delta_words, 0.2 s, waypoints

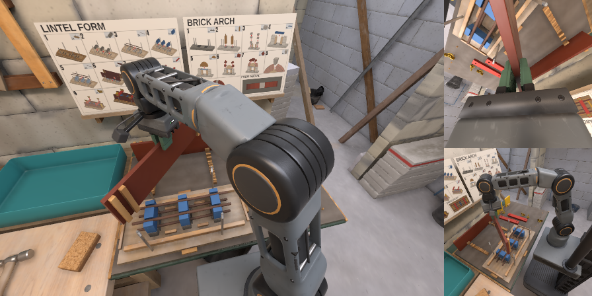R -168 349 387, 0 100 1, -92 0 40, 12. Base. Head -12 44. Camera 677, 0 69 72, 100 0 0

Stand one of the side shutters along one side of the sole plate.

R right 5 down 1 near 23 cw 19 close 12 B500500500
